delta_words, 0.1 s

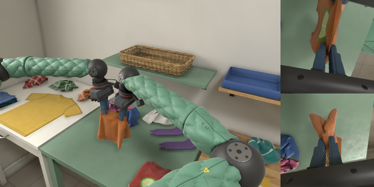R -67 537 791, -15 98 8, -50 -1 -86, 8. L -148 536 838, 14 99 -9, -50 0 -86, 8. Base. Camera 1558, 1 46 89, 100 -3 0

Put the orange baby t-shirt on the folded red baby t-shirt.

R right 24 up 2 near 14 tipaway 0 close 1 L right 24 up 1 near 13 tipaway 0 close 1 B500500500
